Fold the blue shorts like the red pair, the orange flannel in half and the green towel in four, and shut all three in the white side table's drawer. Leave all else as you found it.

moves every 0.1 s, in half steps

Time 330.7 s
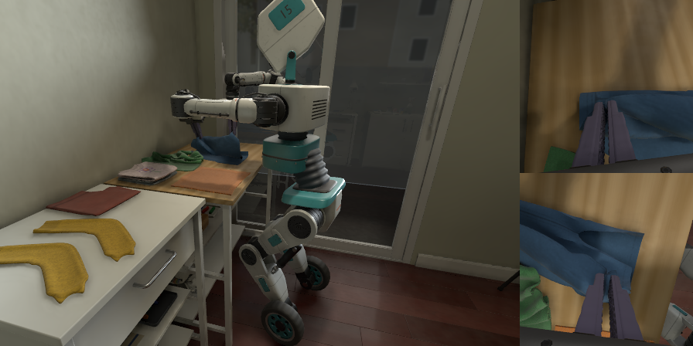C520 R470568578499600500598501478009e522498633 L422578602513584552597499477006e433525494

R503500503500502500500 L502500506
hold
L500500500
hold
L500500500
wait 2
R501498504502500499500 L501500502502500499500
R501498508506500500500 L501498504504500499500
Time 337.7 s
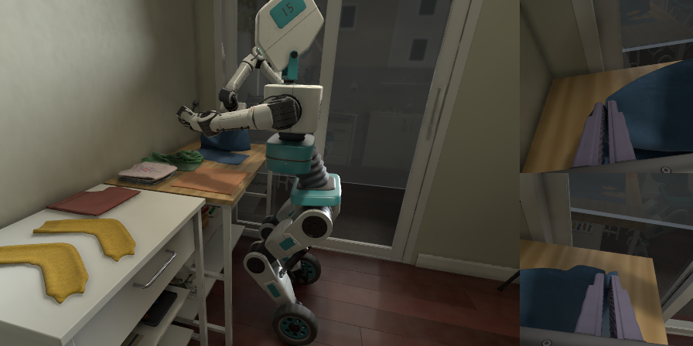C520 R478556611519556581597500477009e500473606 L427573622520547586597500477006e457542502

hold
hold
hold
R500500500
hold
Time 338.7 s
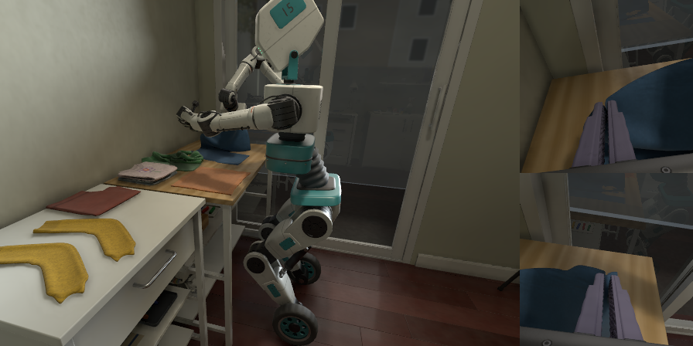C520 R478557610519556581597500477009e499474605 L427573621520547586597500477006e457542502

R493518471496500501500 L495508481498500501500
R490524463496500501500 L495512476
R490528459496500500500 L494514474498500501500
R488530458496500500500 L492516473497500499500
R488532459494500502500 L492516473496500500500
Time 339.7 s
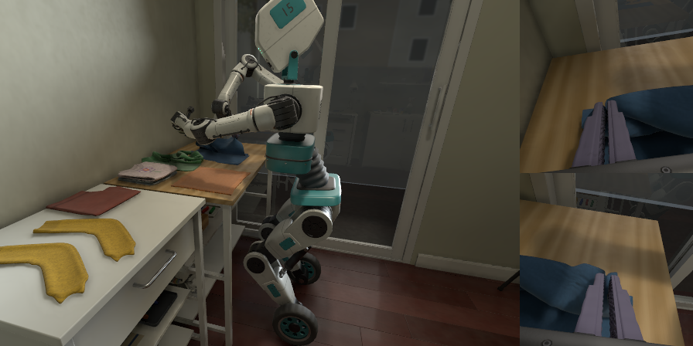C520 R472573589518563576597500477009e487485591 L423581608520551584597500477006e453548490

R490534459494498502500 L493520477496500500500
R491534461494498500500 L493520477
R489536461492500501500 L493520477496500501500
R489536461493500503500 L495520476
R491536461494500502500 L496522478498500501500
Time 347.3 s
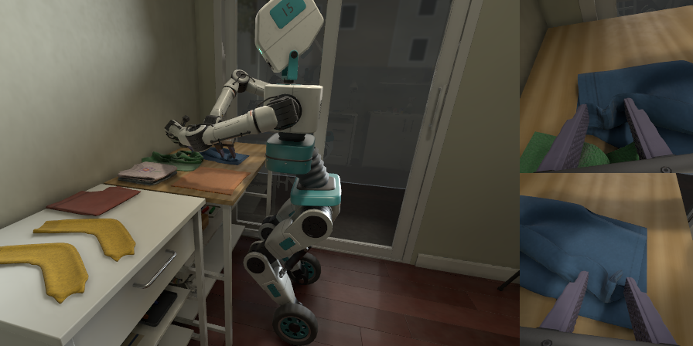C520 R466593565516573566597500477051e478502579 L419592593519557580597500477050e451551479

R493490472490500502500 L494480462494500502500
R493484472488500503500 L493468455490500502500
R493480477486500503500 L498458456487500501500
R494474485486500503500 L502448461484500502500
R496470491486500503500 L505444464484502504500e486446475
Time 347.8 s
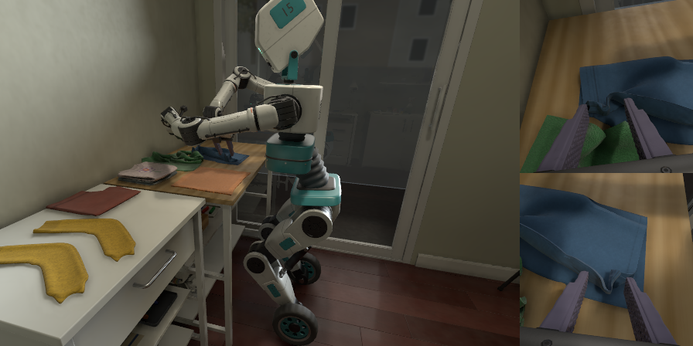C520 R464589560514580558597500477051e479498582 L418583583517565574597500478050e448544470

R495464493484500504500 L507442463484502504500e489444477
R496460495486500503500 L508448460484500502500e491448478
R494458496486502503500 L507458458484500502500
R494458496486500501500 L508468454484502502500
R493460498486500501500 L510476449484502504500
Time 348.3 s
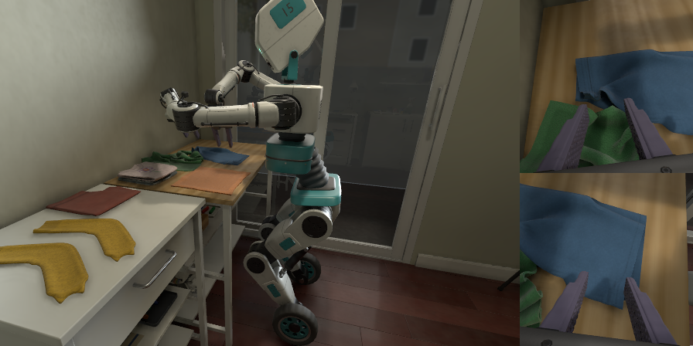C520 R463577558511589545597500477051e483491591 L420570570515577563597500477050e446531463

R494466500486500503500 L513478445483500505500
R493470503486500503500 L513480441482500503500
R490472508486500503500 L514482438484500502500
R489472515486500503500 L516484436484500502500
R489470521488500503500 L519484433482502503500e508468460
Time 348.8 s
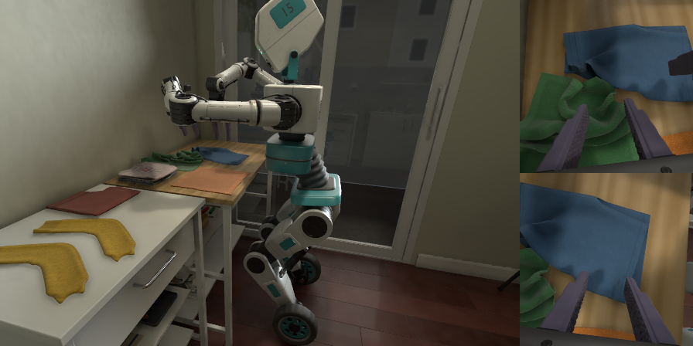C520 R460568561507594533597501477051e488487602 L424564553511586550597500478050e446524453

R487472527487500501500 L520486432482502503500
R486474529486500501500 L520488432482500503500
R483476534486502503500 L520492430482500503500
R482476537486502503500 L522490429484500502500
R482478537486500503500 L523492428484500502500
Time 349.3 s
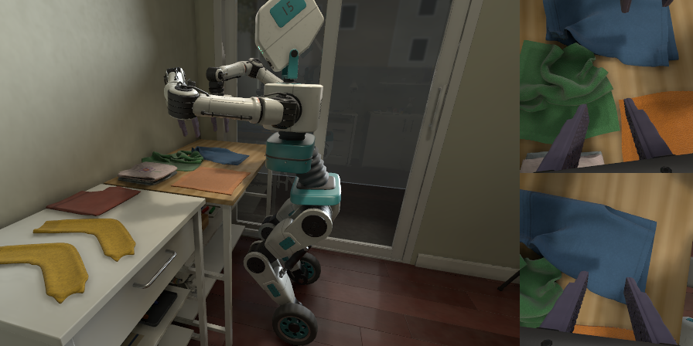C520 R456561570505598520597500476051e494486616 L429562533508593536597500478050e449518442

R480482538486500503500 L522494431482500503500
R480488538486500503500 L521498434482502503500e515482468
R480492538488500503503e525510537 L522502435484502502500e517484466
R482494535490500502500 L524502435486500501500e518490465
R483496533493500503507 L524502437486500501500e518492465
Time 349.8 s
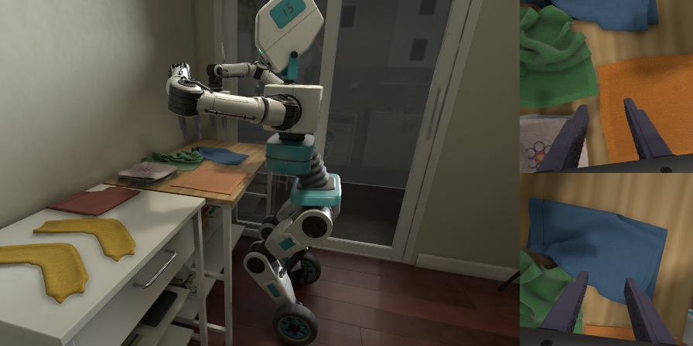C520 R451558580502600508597500476051e501488627 L435561515505598522597500477050e454514432

R480502531494500502500 L524504437486500501500
R479502534496500501510 L524504437486500503500
R479500534496500501500 L524508437488500503500
R479498534496500501504 L527510438487500501500
R477500535496500501500 L527510438486500501500
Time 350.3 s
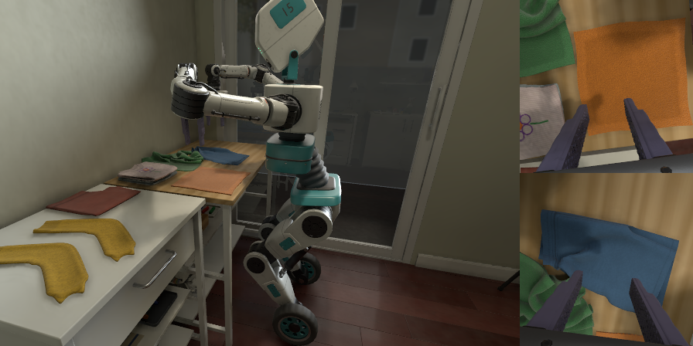C520 R446558589501600504597500477066e504492633 L442563498502599510597501478050e459514422

R477502535496500501503 L527510438486502501500
R478500532496500501500 L525512443487502501500
R481498527496500501500 L522512453490500502500
R486500518 L515508466492500501500
R492500512498500501500 L509504479
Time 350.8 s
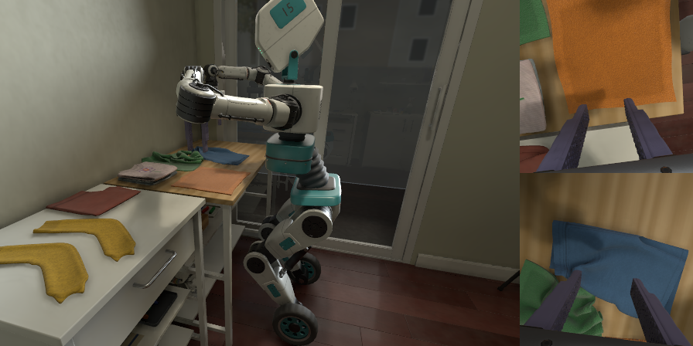C520 R441558596500600501597500477069e505494635 L447566486500600501597500477050e465515414

hold
L501502497
hold
hold
R496502501 L502500510
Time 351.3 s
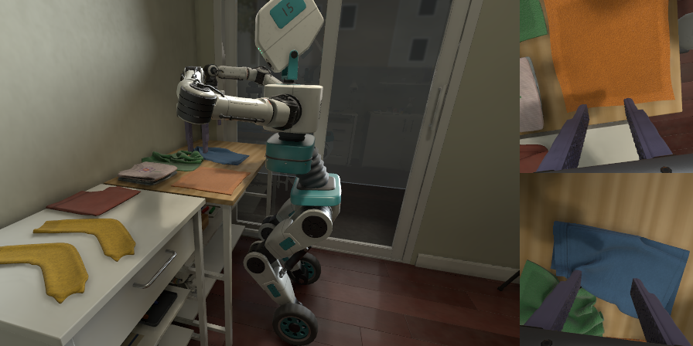C520 R440558597500600500597500477069e505495635 L447566485500600500597500477050e466515413

R493506503499500498500 L504500522500500500495
R485510506500500496500 L508500538e478488530
R477514507500500494500 L512502553500500500489e470480544
R471518507498500494500 L516504567e464482555
R469522510498500494500 L518504573500500500495
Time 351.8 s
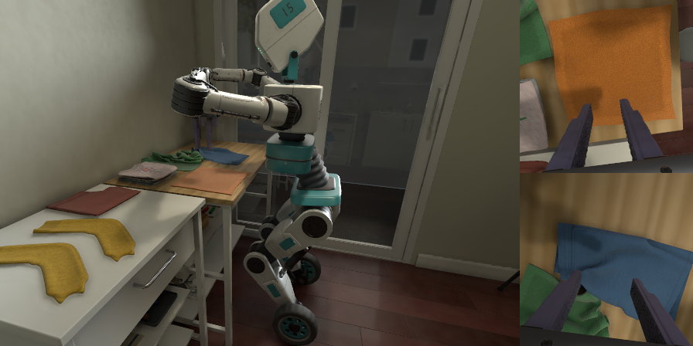C520 R436561598504600499597496477069e500497632 L450567496500600500597500477039e459512423

R469522510500500494500 L519506574
R471524509500500494500 L517508575500498500494
R473524508500500494500 L515510571
R475524508498500494500 L516512569502500499495
R479526506498500494500 L516512567
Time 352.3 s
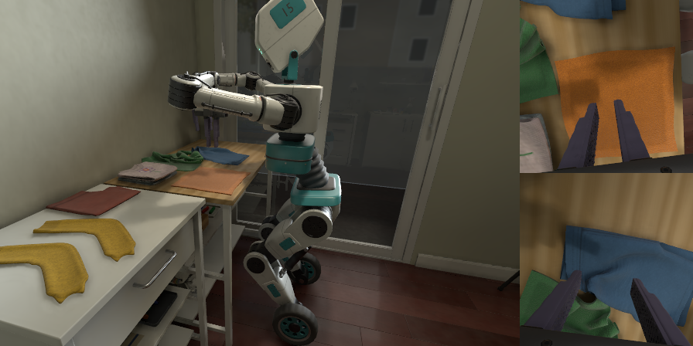C520 R427568601511599497597489477069e492502626 L456569518500600500597500477023e450510442

R481526505499500492500 L515514565500500500494
R483528505499498492500 L512514564
R484528504500498494500 L512514564502500499495e490496562
R487528505500500494500 L513516561
R489528504500500494500 L512518558501500502496
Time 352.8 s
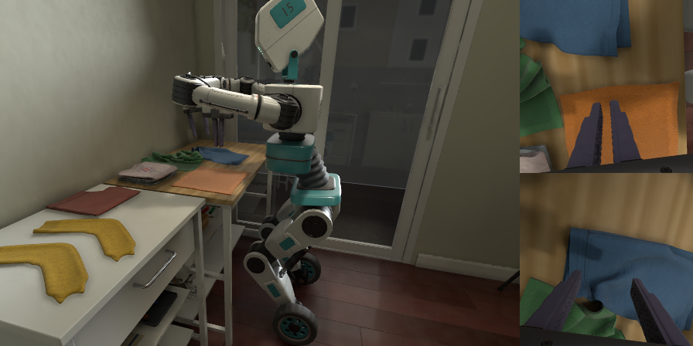C520 R423576602519598496596481478069e486509618 L460573535500600499597499478005e447510460

R492530501 L511520556
R494530502499500498500 L511520556
R496530501499500498500 L510526554
R496532500 L510536552
R496534500 L509546550
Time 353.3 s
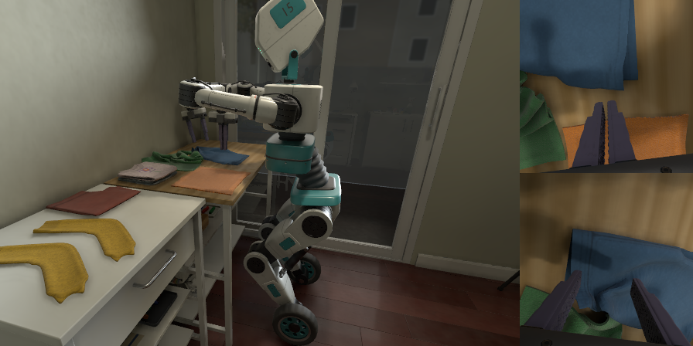C520 R422585602521598495595479478069e483514614 L463581550500600499597500478005e447514475

R496536501 L509552546
R498534501 L507552540e505522541
R498528501 L505546535e505516530
R500520500 L505534524
R500512500 L503520514
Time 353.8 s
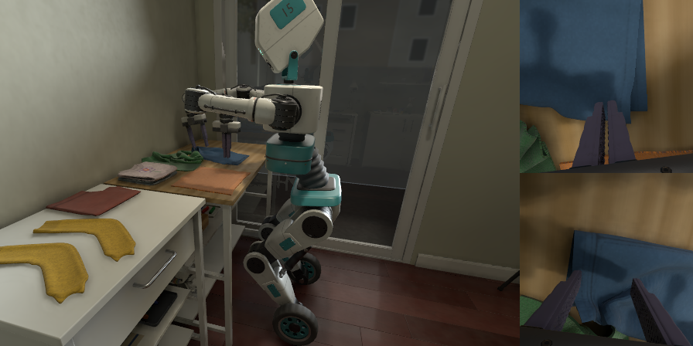C520 R422592603521598495595479478069e482519614 L465593558500600499597500478005e449519486

L500508506
hold
R498500501
hold
hold
hold
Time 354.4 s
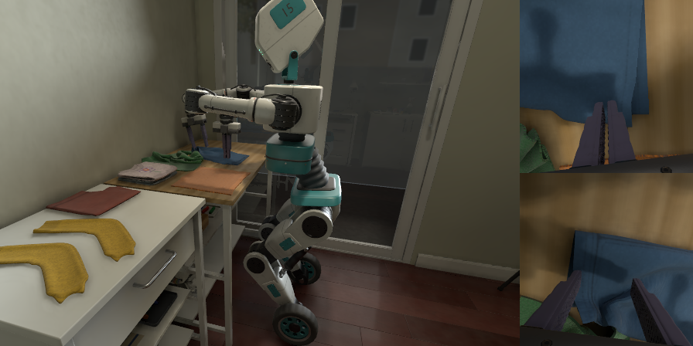C520 R421592603521598495595479478069e482519614 L465594559500600499597500478005e449520486

R502502499
R502506499
R500506500
R500506500
R502506499
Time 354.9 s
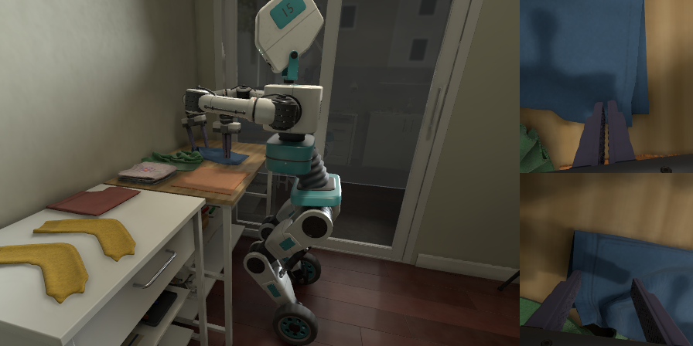C520 R422594602521598495595479478069e482519614 L465594559500600500597500478005e449520486

R502506499
R503506501
hold
R500502500
R500502500
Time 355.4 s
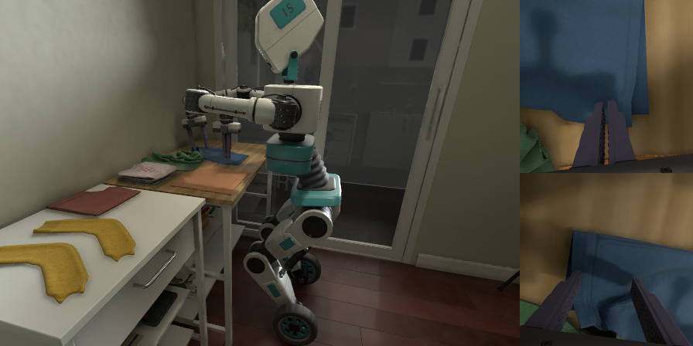C520 R422595603521598495595479478069e482520615 L465594559500600499597500478005e449520486

R502504499
R502504499
R500504500
hold
R500502500
hold
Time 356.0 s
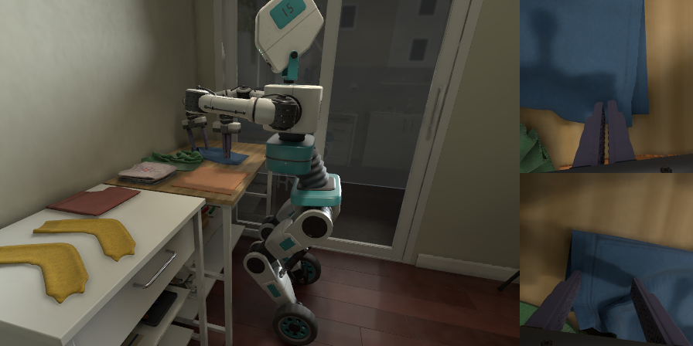C520 R422596602521598495595479478069e482520615 L465594559500600499597500478005e449520486

R500502500
hold
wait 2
R502502499
R502504499
R501506502
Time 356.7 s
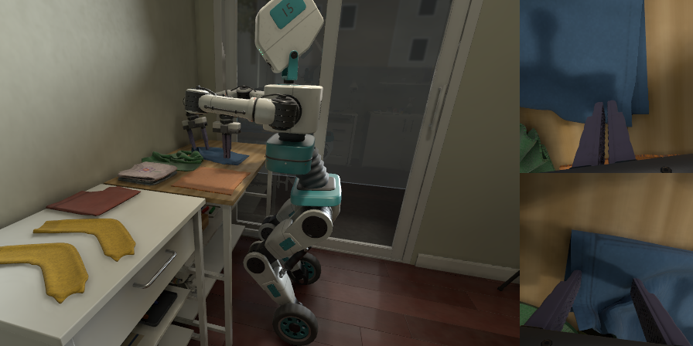C520 R422596602521598495595479478069e482521615 L465594559500600499597500478005e449520486

R500506500
R502506499
R502506499
hold
hold
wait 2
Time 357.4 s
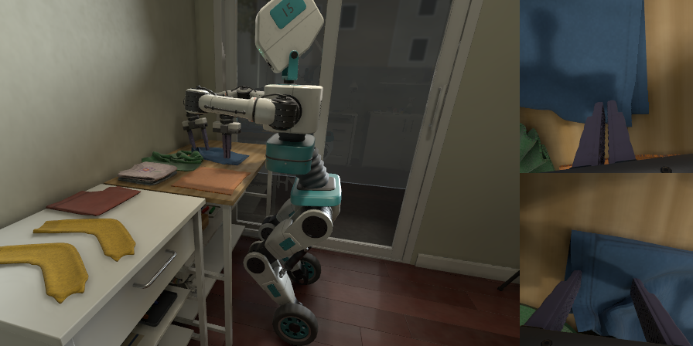C520 R422597602520598496595480478069e483521616 L465594559500600500597500478005e449520486

L497506499
R503506501 L497512499
L497514499
L499512498
L497512499502500499500
